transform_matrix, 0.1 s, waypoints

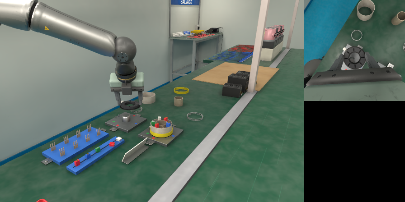R 555 -374 78, 35 24 -90, 58 -82 0, 67. Base. Camera -23 -879 386, 76 53 -37, 57 -82 -1
matrix: 0.738 0.577 0.350 0.555 0.523 -0.817 0.242 -0.374 0.425 0.004 -0.905 0.078; gripper: 0.067
base: 0.000 0.000 0.000

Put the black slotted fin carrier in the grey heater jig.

matrix: 0.698 0.636 0.329 0.541 0.576 -0.772 0.269 -0.371 0.425 0.002 -0.905 0.073; gripper: 0.061
